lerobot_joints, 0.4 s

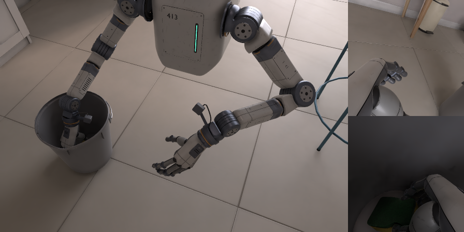R joints -2 37 -8 72 50 -45 2, 376 -332 86, -18 22 -96, 97 -13 -22, 43, tips 15 14 125, 21 71 126, 4 73 126, -13 67 122, -28 67 109. L joints 8 51 -32 122 53 -38 65, 394 56 334, -5 -81 -59, -99 -3 13, 83, tips 15 3 124, 21 -96 125, 4 -96 125, -12 -97 122, -28 -97 106. Torso joints 17. Camera 796 273 1079, -58 -25 -78, -39 92 -1
{"right_j1.pos": -1.9, "right_j2.pos": 36.6, "right_j3.pos": -7.8, "right_j4.pos": 72.3, "right_j5.pos": 49.8, "right_j6.pos": -44.5, "right_j7.pos": 1.7, "right_grip.pos": 45, "right_thumb_x.pos": 15.3, "right_thumb_y.pos": 13.8, "right_thumb_z.pos": 124.7, "right_index_x.pos": 21.5, "right_index_y.pos": 71.4, "right_index_z.pos": 125.8, "right_middle_x.pos": 3.8, "right_middle_y.pos": 72.6, "right_middle_z.pos": 125.7, "right_ring_x.pos": -12.7, "right_ring_y.pos": 66.6, "right_ring_z.pos": 122.3, "right_little_x.pos": -27.8, "right_little_y.pos": 66.7, "right_little_z.pos": 109.2, "left_j1.pos": 7.5, "left_j2.pos": 51.1, "left_j3.pos": -31.8, "left_j4.pos": 121.6, "left_j5.pos": 53.0, "left_j6.pos": -37.5, "left_j7.pos": 65.1, "left_grip.pos": 87, "left_thumb_x.pos": 14.9, "left_thumb_y.pos": 2.7, "left_thumb_z.pos": 124.2, "left_index_x.pos": 21.2, "left_index_y.pos": -95.9, "left_index_z.pos": 125.2, "left_middle_x.pos": 3.9, "left_middle_y.pos": -95.8, "left_middle_z.pos": 125.1, "left_ring_x.pos": -12.3, "left_ring_y.pos": -96.7, "left_ring_z.pos": 121.8, "left_little_x.pos": -28.1, "left_little_y.pos": -97.2, "left_little_z.pos": 105.9, "t1.pos": 17.5}

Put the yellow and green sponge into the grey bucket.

{"right_j1.pos": -1.9, "right_j2.pos": 36.3, "right_j3.pos": -7.9, "right_j4.pos": 71.7, "right_j5.pos": 49.7, "right_j6.pos": -43.9, "right_j7.pos": 1.4, "right_grip.pos": 29, "right_thumb_x.pos": 15.0, "right_thumb_y.pos": 20.2, "right_thumb_z.pos": 124.3, "right_index_x.pos": 21.4, "right_index_y.pos": 68.6, "right_index_z.pos": 125.4, "right_middle_x.pos": 3.9, "right_middle_y.pos": 71.1, "right_middle_z.pos": 124.8, "right_ring_x.pos": -12.1, "right_ring_y.pos": 64.9, "right_ring_z.pos": 121.1, "right_little_x.pos": -27.7, "right_little_y.pos": 66.9, "right_little_z.pos": 109.2, "left_j1.pos": 7.5, "left_j2.pos": 51.1, "left_j3.pos": -31.8, "left_j4.pos": 121.6, "left_j5.pos": 53.0, "left_j6.pos": -37.5, "left_j7.pos": 65.0, "left_grip.pos": 87, "left_thumb_x.pos": 14.9, "left_thumb_y.pos": 2.4, "left_thumb_z.pos": 124.2, "left_index_x.pos": 20.5, "left_index_y.pos": -96.3, "left_index_z.pos": 125.3, "left_middle_x.pos": 3.9, "left_middle_y.pos": -95.9, "left_middle_z.pos": 125.1, "left_ring_x.pos": -12.4, "left_ring_y.pos": -96.9, "left_ring_z.pos": 121.8, "left_little_x.pos": -28.0, "left_little_y.pos": -97.3, "left_little_z.pos": 105.9, "t1.pos": 17.5}
